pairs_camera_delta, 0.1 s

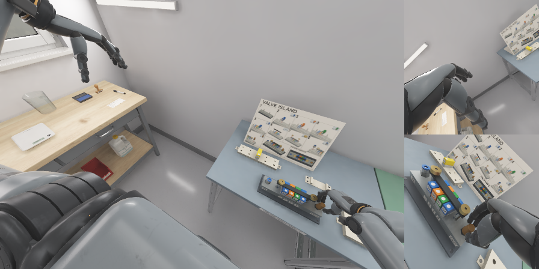R 526 308 586, 0 69 73, 17 -72 68, 22, tips 14 28 123, 25 67 124, 6 67 124, -13 41 64. L -295 -195 408, 0 68 73, -51 63 -58, 96, tips 17 13 122, 29 -106 123, 6 -107 125, -18 -107 121. Base. Camera 720, 0 -68 -73

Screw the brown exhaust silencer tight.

R: position x=+2 y=-2 z=-1 rotation rx=+0.2 ry=-12.7 rz=-13.0 grip=+3 thumb thumb_x=+2 thumb_y=-2 thumb_z=+0 index index_x=+0 index_y=+1 index_z=+1 middle middle_x=+0 middle_y=+1 middle_z=+0 ring ring_x=+0 ring_y=+0 ring_z=+2 | L: position x=+0 y=+0 z=+1 | base forward=+0 left=+0 turn_left=+0.0
